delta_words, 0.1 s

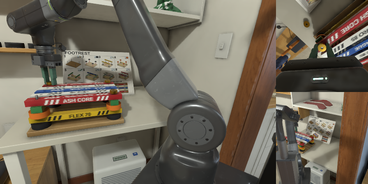R -384 152 578, 0 100 1, 97 0 -24, 27. Base. Camera 286, 1 30 95, 100 -4 0

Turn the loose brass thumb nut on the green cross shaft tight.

R right 1 near 2 cw 28 close 27 B500500500
